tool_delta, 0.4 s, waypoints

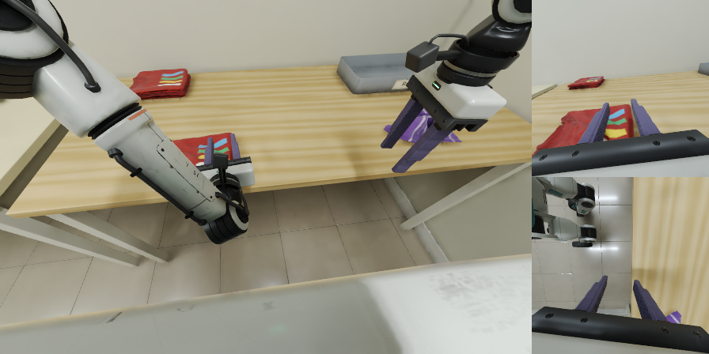R 281 293 270, 0 100 0, 3 0 100, 60. L -120 345 368, -20 18 96, 98 -3 21, 50. Base. Head -7 54. Camera 434, 0 81 58, 100 0 0

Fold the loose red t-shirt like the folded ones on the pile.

R500500500500500500500 L493505502492509525500 B500500500 E501500
